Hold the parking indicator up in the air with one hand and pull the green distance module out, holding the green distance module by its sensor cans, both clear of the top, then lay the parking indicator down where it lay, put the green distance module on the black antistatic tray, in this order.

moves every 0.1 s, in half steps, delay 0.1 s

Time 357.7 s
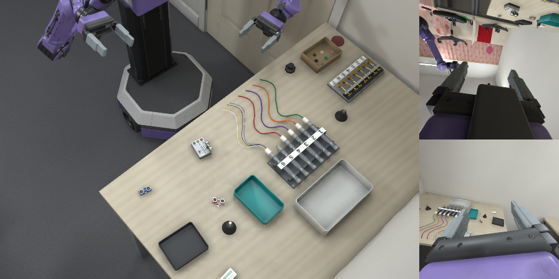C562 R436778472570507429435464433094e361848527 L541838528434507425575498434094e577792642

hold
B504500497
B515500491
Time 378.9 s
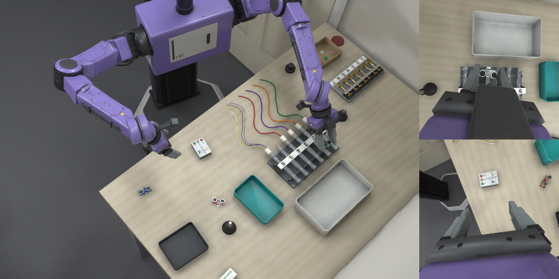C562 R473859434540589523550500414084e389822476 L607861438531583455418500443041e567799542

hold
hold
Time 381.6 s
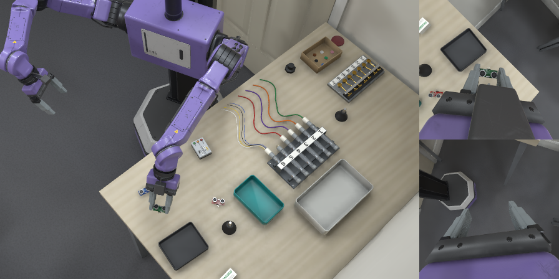C562 R372859472544589487472500404084e346822563 L467861377488584446402500522041e515799477

R502500500
L500498500500498500500
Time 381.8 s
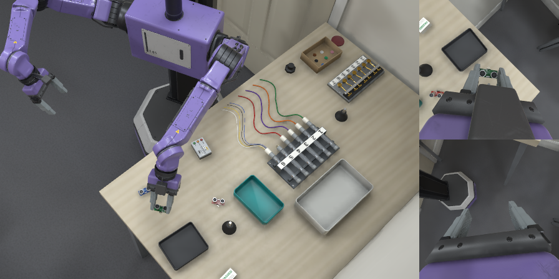C562 R372858472544589487472500404084e346822562 L468861377488584446402500522041e516799478

hold
hold
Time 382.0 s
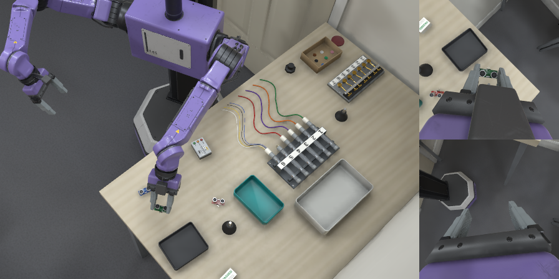C562 R372859472544589487472500404084e346822562 L468861377488584446402500522041e516799478

L500500500
hold
hold
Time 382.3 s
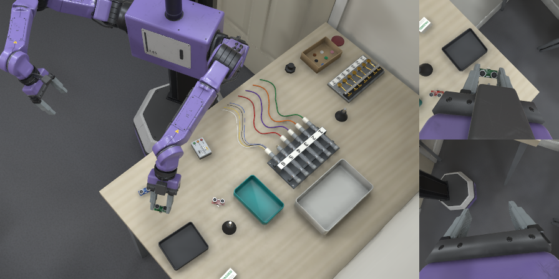C562 R372859472544589487472500404084e346822562 L467861377488584446402500521041e515799478

L510506488 B500500500
L522514476
L538528454
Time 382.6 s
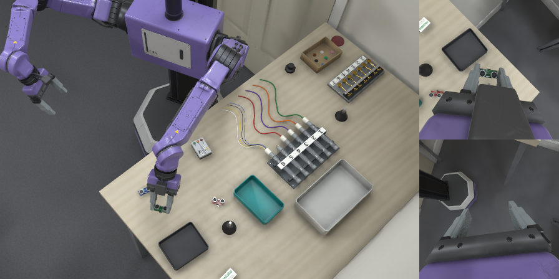C562 R372859472544589487472500404084e346822563 L468861376488584446402500521041e515799477

L555542435500498500500
L568552416
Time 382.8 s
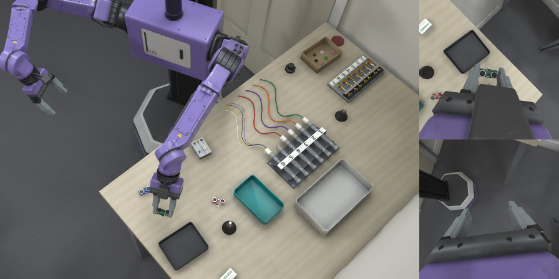C562 R372859472544589487472500404084e346822563 L470863373488584447402500521041e516801476

L578562406498498500500
L576576408498498500500
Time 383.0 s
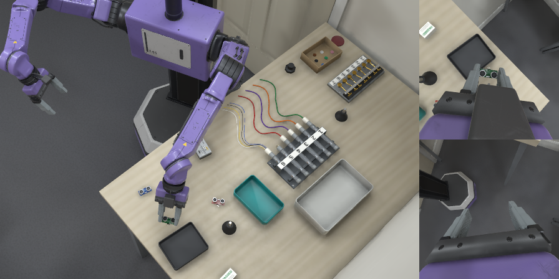C562 R372859472544589487472500404084e346822563 L475867367489584447402500521041e517805472

L568586420
L549590444498498500500
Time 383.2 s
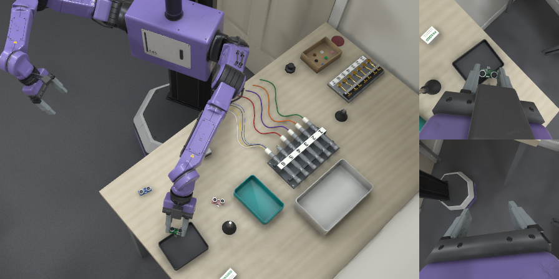C562 R372859472544589487472500404084e346822563 L481872360489584447402500520041e519811467

L529586468
L512568488
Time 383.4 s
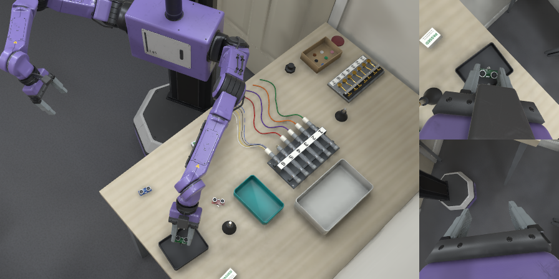C562 R372859472544589487472500404084e346822563 L485879355489584446402500520041e520818463

L506550497
L502534500
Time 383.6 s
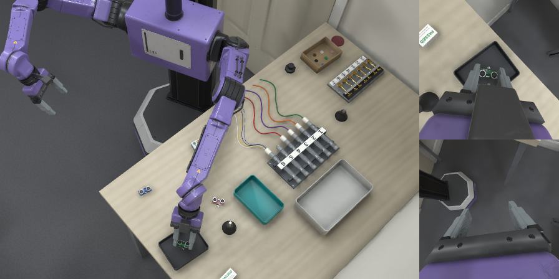C562 R372859472544589487472500404084e346822563 L486885355489583446402500520041e520821462

L500526500
hold
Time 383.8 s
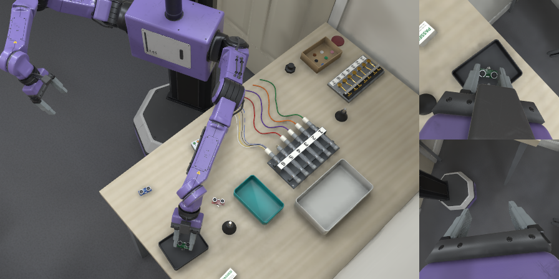C562 R372859472544589487472500404084e346822563 L486887355489583446402500520041e519821461

hold
hold
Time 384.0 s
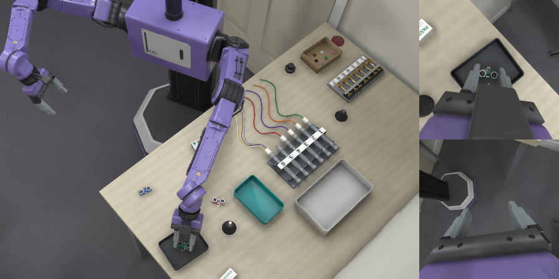C562 R372859472544589487472500404084e346822563 L486888354489583446402500520041e519822461

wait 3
L500502500500500500515
hold
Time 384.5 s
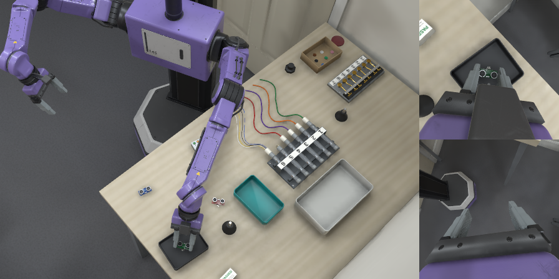C562 R372859472544589487472500404084e346822563 L486888354489583446402500520041e519822461

hold
hold
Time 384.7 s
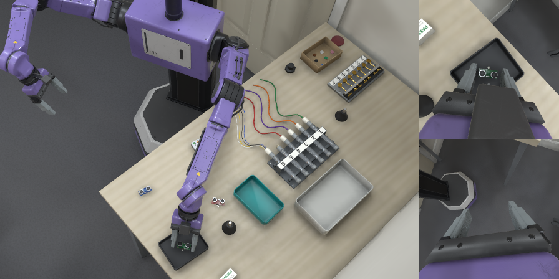C562 R372859472544589487472500404084e346822563 L486889354489583446402500520056e519822461

L501492504
L504478511
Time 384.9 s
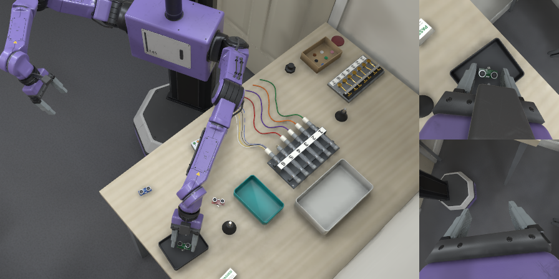C562 R372859472544589487472500404084e346822563 L486889354489583446402500520056e519822461

L506456521
L508430533
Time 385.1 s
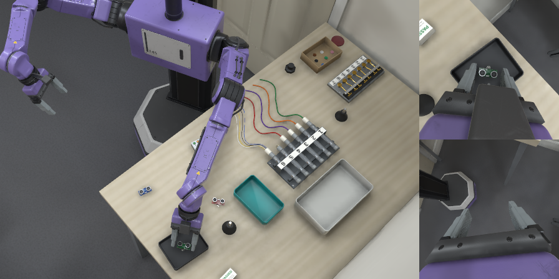C562 R372859472544589487472500404084e346822563 L486887355489583446402500520056e519821461

L508412543
L509404547
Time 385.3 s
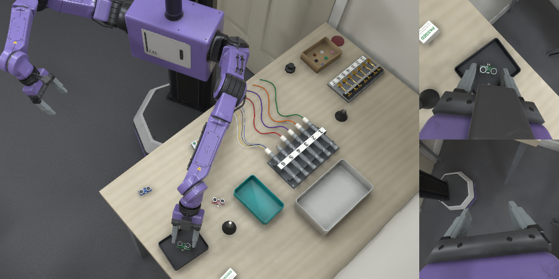C562 R372859472544589487472500404084e346822562 L487882357489583445402500520056e520817463

L508412545e528436542
L509428537
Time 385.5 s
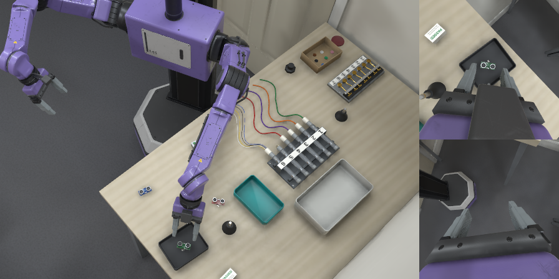C562 R372859472544589487472500404084e346822562 L487875361489583445402500520056e522812466

L507450527
hold
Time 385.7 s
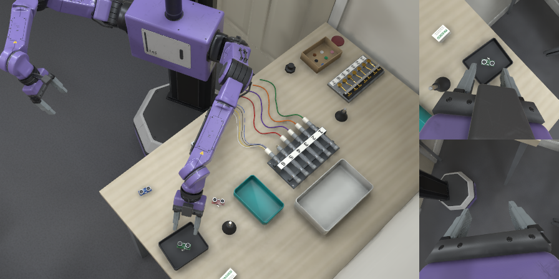C562 R372859472544589487472500404084e346822562 L488870364489583445402500520056e524807469

L501486508
hold
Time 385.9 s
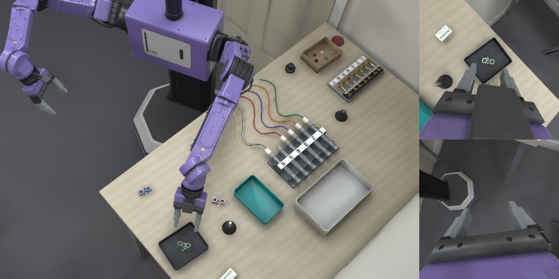C562 R372859472544589487472500404084e346822562 L488867365489583445402500520056e525805471

hold
hold
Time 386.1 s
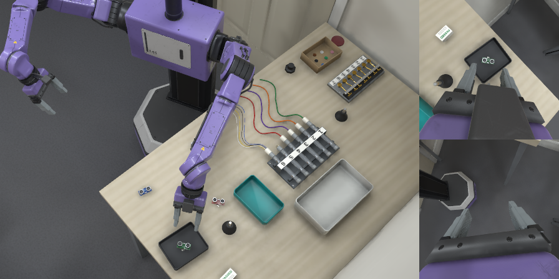C562 R372859472544589487472500404084e346822562 L488867365489583445402500520056e526805471

hold
hold
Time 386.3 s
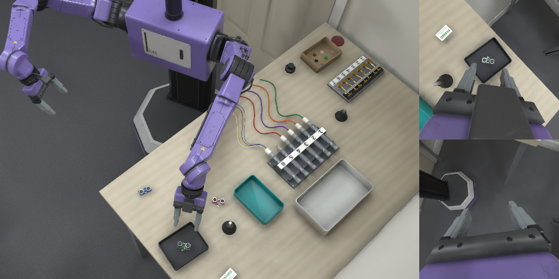C562 R372859472544589487472500404084e346822562 L488867365489583446402500520056e526805471

hold
hold
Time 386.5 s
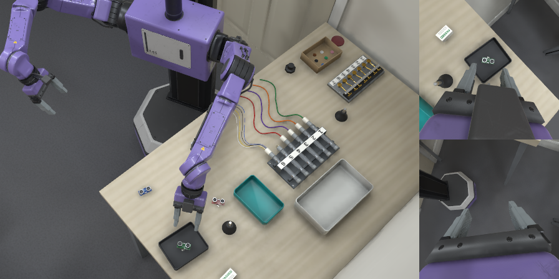C562 R372859472544589487472500404084e346822563 L488867365489583446402500520056e526805471

hold
hold
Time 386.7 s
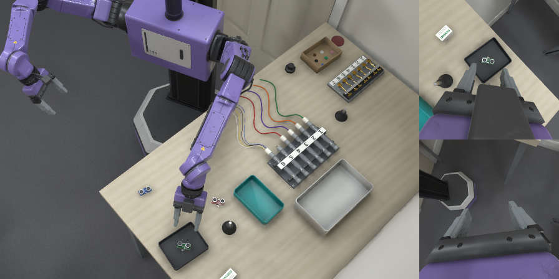C562 R372859472544589487472500404084e346822563 L488867365489583446402500520056e526805471

done
